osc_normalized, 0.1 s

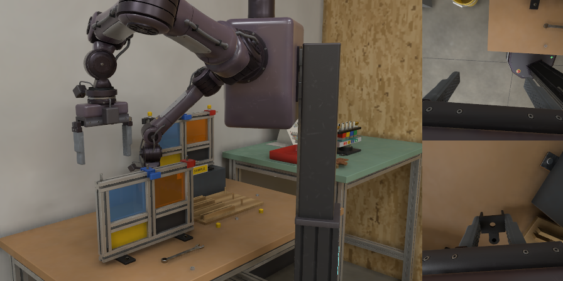R 522 -318 773, 0 0 -100, 1 -100 0, 38. L 363 305 1116, 0 0 -100, -50 -87 0, 110. Base. Camera -164 1223 1344, 28 -94 -19, -96 -28 -1

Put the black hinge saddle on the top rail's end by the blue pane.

[0.003, 0.117, 0.101, 0.003, -0.003, -0.172, 0.48, 0.000, 0.000, 0.000, 0.000, 0.000, 0.000, -1.00, 0.000, 0.000, 0.000]
